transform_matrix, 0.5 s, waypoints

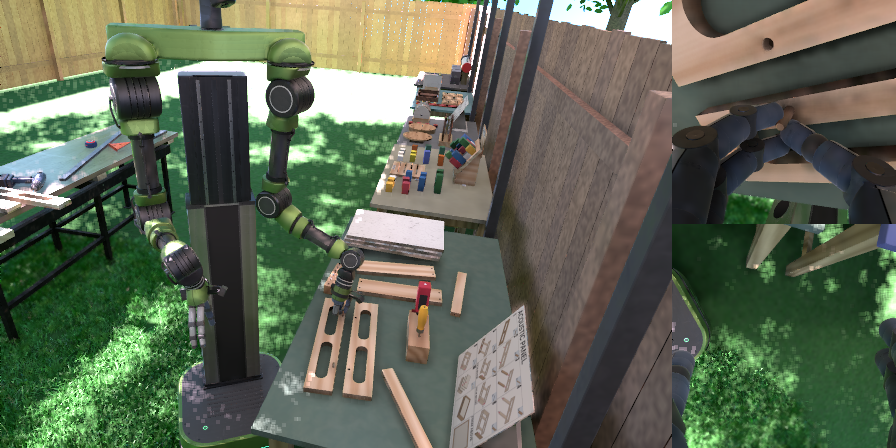R 424 -93 989, 33 9 -94, 92 -27 29, 126, tips 0 -75 146, 12 74 147, -12 74 147. L 227 389 824, -28 14 -95, 63 -72 -29, 0, tips 0 6 143, 12 -9 147, -12 -2 144. Base. Camera 1468 -78 1867, -84 29 -46, 30 95 6
right matrix: 0.230 0.915 0.330 0.424 0.957 -0.274 0.094 -0.093 0.176 0.295 -0.939 0.989; gripper: 0.126; thumb: 0.000 -0.075 0.146; index: 0.012 0.074 0.147; middle: -0.012 0.074 0.147
left matrix: 0.725 0.630 -0.280 0.227 0.679 -0.721 0.137 0.389 -0.115 -0.289 -0.950 0.824; gripper: 0.000; thumb: 0.000 0.006 0.143; index: 0.012 -0.009 0.147; middle: -0.012 -0.002 0.144
base: 0.000 0.000 0.000

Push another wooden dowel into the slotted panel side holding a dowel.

right matrix: 0.230 0.916 0.330 0.424 0.957 -0.274 0.093 -0.093 0.176 0.294 -0.939 0.989
left matrix: 0.725 0.629 -0.280 0.227 0.679 -0.722 0.136 0.389 -0.117 -0.288 -0.950 0.821; thumb: 0.000 0.004 0.143; index: 0.012 -0.005 0.146; middle: -0.012 -0.001 0.144
